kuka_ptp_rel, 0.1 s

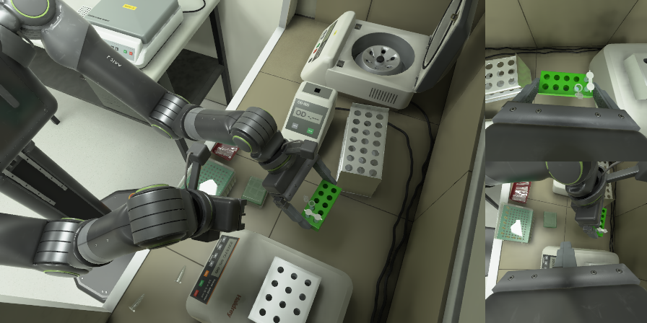R joints 58 -14 78 23 -108 112, 620 82 215, 18 51 -84, 94 15 30, 0. L joints 43 7 82 8 -79 3, 742 187 133, 69 -9 -72, -14 -99 0, 100. Torso joints 775. Camera 772 -93 782, -28 41 -87, 89 44 -9

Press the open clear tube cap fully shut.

R: PTP_REL {A1 1.39, A2 0.31, A3 -1.79, A4 1.44, A5 -0.18, A6 0.06}
R: GRIP(0.4)
L: PTP_REL {A1 -0.96, A2 1.20, A3 2.43, A4 3.94, A5 -1.65, A6 -2.66}
L: GRIP(90.3)
